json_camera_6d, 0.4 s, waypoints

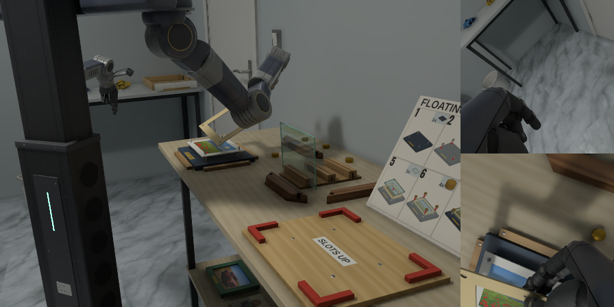R 38 -136 1569, -85 46 24, 52 74 42, 0, tips 16 38 124, 26 49 125, 6 50 125, -10 43 56, -22 42 51. L -504 -188 1956, 5 96 28, 17 27 -95, 25, tips 15 -19 125, 15 -75 126, 6 -43 74, -10 -40 66, -22 -39 60. Base. Camera 463, -5 -96 -28
{"right": {"position": [0.038, -0.136, 1.569], "rotation": [-0.014, -0.486, 0.874, 0.524, 0.741, 0.420], "gripper": 0.000, "thumb": [0.016, 0.038, 0.124], "index": [0.026, 0.049, 0.125], "middle": [0.006, 0.050, 0.125], "ring": [-0.010, 0.043, 0.056], "little": [-0.022, 0.042, 0.051]}, "left": {"position": [-0.504, -0.188, 1.956], "rotation": [0.985, -0.091, 0.149, 0.169, 0.273, -0.947], "gripper": 0.025, "thumb": [0.015, -0.019, 0.125], "index": [0.015, -0.075, 0.126], "middle": [0.006, -0.043, 0.074], "ring": [-0.010, -0.040, 0.066], "little": [-0.022, -0.039, 0.060]}, "base": [0.000, 0.000, 0.000]}

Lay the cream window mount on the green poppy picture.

{"right": {"position": [0.000, -0.107, 1.584], "rotation": [0.030, -0.398, 0.917, 0.296, 0.880, 0.372], "gripper": 0.000, "thumb": [0.018, 0.067, 0.109], "index": [0.019, 0.036, 0.119], "middle": [0.005, 0.036, 0.116], "ring": [-0.010, 0.043, 0.056], "little": [-0.021, 0.041, 0.051]}, "left": {"position": [-0.504, -0.188, 1.956], "rotation": [0.985, -0.091, 0.149, 0.169, 0.272, -0.947], "gripper": 0.024, "thumb": [0.015, -0.020, 0.125], "index": [0.015, -0.075, 0.126], "middle": [0.006, -0.043, 0.074], "ring": [-0.010, -0.040, 0.066], "little": [-0.021, -0.039, 0.060]}, "base": [0.000, 0.000, 0.000]}
